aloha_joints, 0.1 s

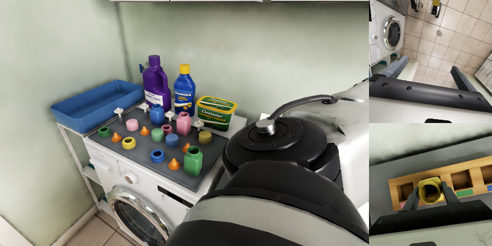R joints 63 133 -127 72 -60 21 21, -136 -777 88, -6 -48 -88, -100 7 3, 53. L joints 152 29 -120 90 -39 97 -130, 377 140 451, 0 0 -100, 0 100 0, 110. Torso joints 472. Base. Head -63 34. Camera 78 -79 514, 37 -74 -56, -89 -45 0
[2.648, 0.499, -2.099, 1.576, -0.678, 1.692, -2.268, 1.00, 1.108, 2.317, -2.209, 1.249, -1.042, 0.370, 0.366, 0.48, 0.472, 0.000, 0.000, 0.000, -1.101, 0.600]

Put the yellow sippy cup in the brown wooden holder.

[2.646, 0.496, -2.099, 1.570, -0.677, 1.693, -2.270, 1.00, 1.066, 2.295, -2.186, 1.304, -1.029, 0.352, 0.418, 0.36, 0.472, 0.000, 0.000, 0.000, -1.101, 0.600]
